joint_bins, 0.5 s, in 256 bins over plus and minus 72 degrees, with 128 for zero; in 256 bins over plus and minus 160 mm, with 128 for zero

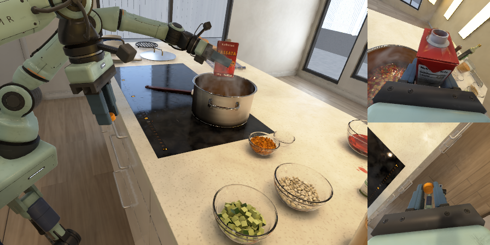R joints -8 38 65 69 -57 97 -131, 377 57 219, 18 10 -98, 21 -97 -6, 26. L joints 31 20 -10 64 66 36 121, 530 561 227, 94 7 -35, 21 -90 39, 51. Torso joints 291. Camera 668 -309 479, -26 82 -51, 93 35 8

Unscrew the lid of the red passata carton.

128 128 128 128 128 128 128 0 127 128 127 125 125 130 133 122 128
